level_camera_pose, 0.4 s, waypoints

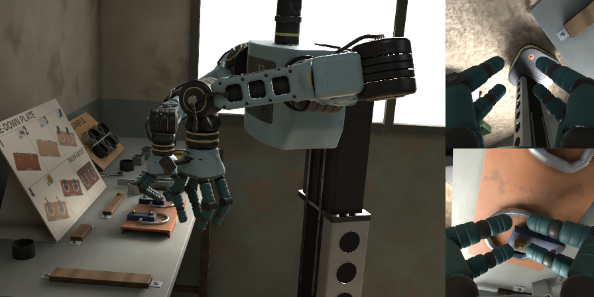R -141 514 1451, -1 100 0, -96 -1 -27, 13, tips 19 -14 109, 19 15 109, -19 14 109, -19 -14 109. L -25 375 987, 1 100 -1, -70 1 72, 33, tips 19 25 131, 19 -25 131, -19 -25 131, -19 25 131. Base. Camera 546, 1 24 97, 100 -4 0
R465628613499600500404499473013t500500500i500500500m500500500r500500500 L494594497501600499430501572033t500500500i500500500m500500500r500500500 B500500500

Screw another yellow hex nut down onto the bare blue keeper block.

R468628616500600500478500402013 Lm500499500
